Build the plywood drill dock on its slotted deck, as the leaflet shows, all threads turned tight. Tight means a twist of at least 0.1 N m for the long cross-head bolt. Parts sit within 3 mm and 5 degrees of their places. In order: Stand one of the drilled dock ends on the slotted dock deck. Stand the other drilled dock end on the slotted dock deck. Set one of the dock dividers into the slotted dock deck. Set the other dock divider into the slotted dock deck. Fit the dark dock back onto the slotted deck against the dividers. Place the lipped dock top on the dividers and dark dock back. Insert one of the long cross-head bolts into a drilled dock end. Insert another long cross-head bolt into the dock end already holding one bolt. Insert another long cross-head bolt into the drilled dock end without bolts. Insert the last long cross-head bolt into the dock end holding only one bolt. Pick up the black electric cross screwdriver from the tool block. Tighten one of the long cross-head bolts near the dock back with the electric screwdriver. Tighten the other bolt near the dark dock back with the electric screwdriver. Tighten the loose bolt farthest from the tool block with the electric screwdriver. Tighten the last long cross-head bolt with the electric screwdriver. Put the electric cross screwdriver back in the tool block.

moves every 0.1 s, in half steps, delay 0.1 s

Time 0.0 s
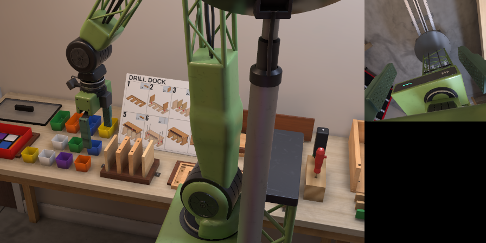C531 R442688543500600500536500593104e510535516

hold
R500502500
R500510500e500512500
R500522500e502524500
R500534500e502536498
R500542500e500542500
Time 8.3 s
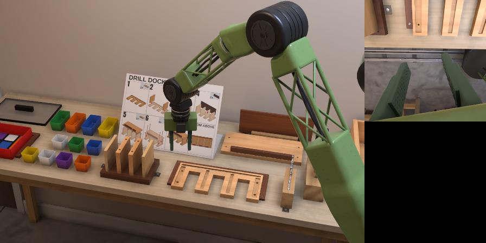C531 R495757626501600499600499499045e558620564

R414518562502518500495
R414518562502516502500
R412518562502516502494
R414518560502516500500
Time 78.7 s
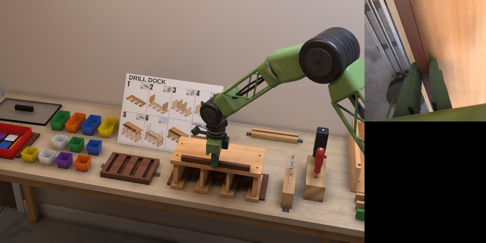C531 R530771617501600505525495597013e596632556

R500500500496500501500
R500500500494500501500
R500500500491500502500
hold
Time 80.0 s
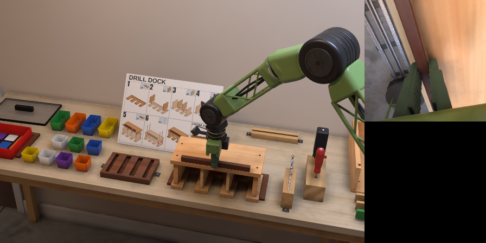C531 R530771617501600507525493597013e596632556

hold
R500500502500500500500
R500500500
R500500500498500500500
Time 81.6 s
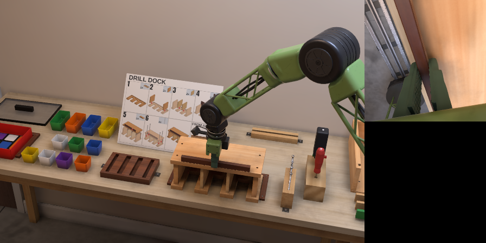C531 R530771617501600506525493596013e596632556

hold
R502500502
hold
R500500500500500500500
R500500500498500500500
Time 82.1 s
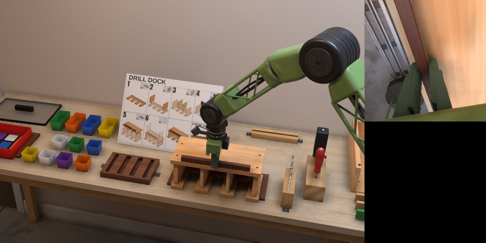C531 R530771617501600506525494597013e596632556

R500500502496500499500
R500500500496500501500
R500500500494500501500
R500500500494500501500
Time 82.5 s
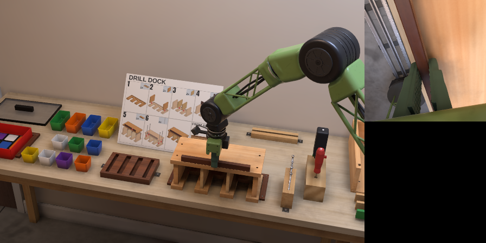C531 R530771617500600503525497597013e596633557

hold
R502500502500500500500
hold
hold
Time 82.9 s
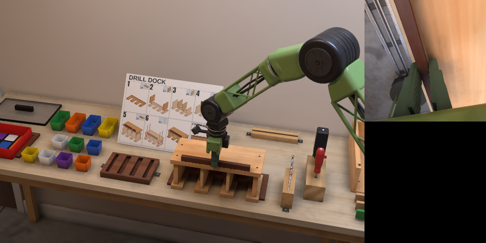C531 R530771617500600500525500597013e597633558

R500496500502500498500
hold
hold
hold
R500500500500500500514
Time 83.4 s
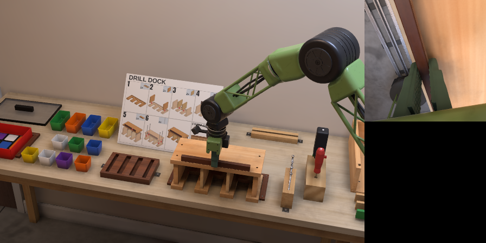C531 R530771617500600500525500597013e597633558

hold
hold
hold
hold
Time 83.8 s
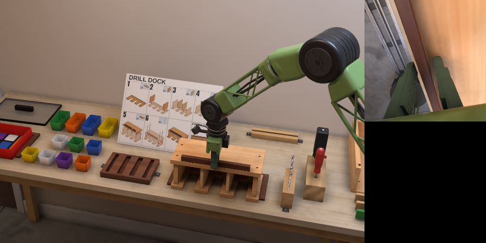C531 R530771617500600500525500597027e597633558

R502494500
R502484500498500500500
R502464500
R502444500500502500500
R509436498500508500500
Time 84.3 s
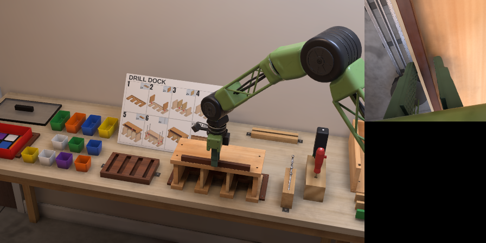C531 R530767617500600499525501597027e598632557

R519442496500514500500
R530462494500520500500
R541478490500526500500
R547494491500532500500
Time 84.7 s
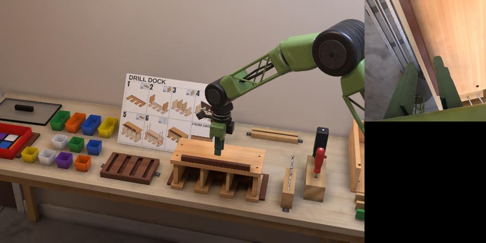C531 R535755616500600500537500593027e606624553

R551498488500536500500
R553500488500538500500
R555498489500538500500
R555500489498538500500
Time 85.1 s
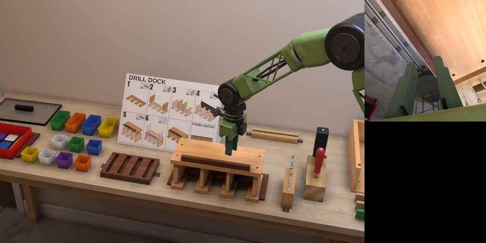C531 R545754614499600500557500582027e611620551

R553500488498536498500
R553500488500536498500
R553498488500538500497
R553498488500538500500
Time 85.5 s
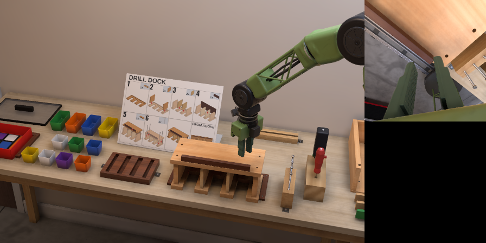C531 R557754612500600500578500563027e618616549

R553500488500536500497
R553500488500536500500
R555498489498538500500
R554498487498538498500
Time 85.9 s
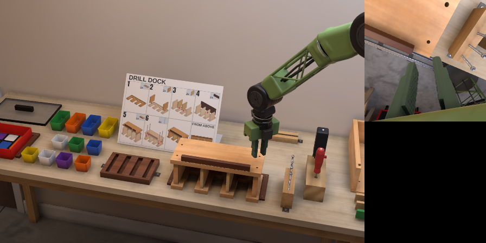C531 R570754609499600500594501535024e627610546

R553500488500536498500
R555498489500536500500
R555500489500538500500
R553500488500538500500
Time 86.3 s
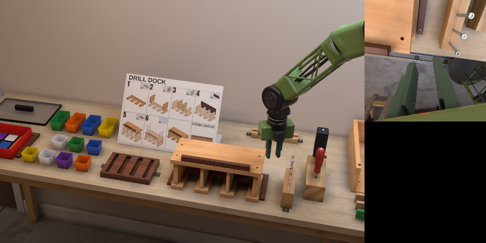C531 R580754607500600500599500512024e632608545

R551498488500536498500
R547498489500532498500
R538502492500526500500
R527500495500518500500
